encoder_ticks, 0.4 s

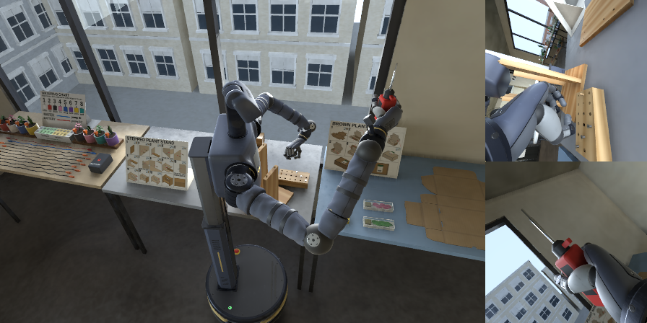R joints 85 38 -42 95 104 -32 68, 549 -49 1625, -15 99 8, 95 13 28, 0, tips 24 33 125, 21 47 113, 6 33 95, -8 32 95, -26 44 104. L joints 28 72 -62 78 -60 95 3, 293 412 925, 3 -52 -85, 93 32 -16, 8, tips 18 -30 106, 18 -64 108, 7 -43 74, -10 -40 66, -22 -39 59. Torso joints 859. Base. Camera 222 -1012 2225, -12 73 -67, 99 9 -8
3013,2485,1567,3126,3235,1682,2825,0,24,33,125,21,47,113,6,33,95,-8,32,95,-26,44,104,2368,2868,1346,2930,1363,3123,2087,8,18,-30,106,18,-64,108,7,-43,74,-10,-40,66,-22,-39,59,859,0,0,2048

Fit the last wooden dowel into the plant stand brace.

3016,2485,1566,3125,3234,1679,2825,0,20,54,119,19,33,104,6,26,78,-6,25,85,-17,36,98,2348,2903,1330,3053,1327,2980,2332,9,18,-30,106,18,-64,108,7,-43,74,-10,-40,66,-22,-39,59,860,0,0,2048
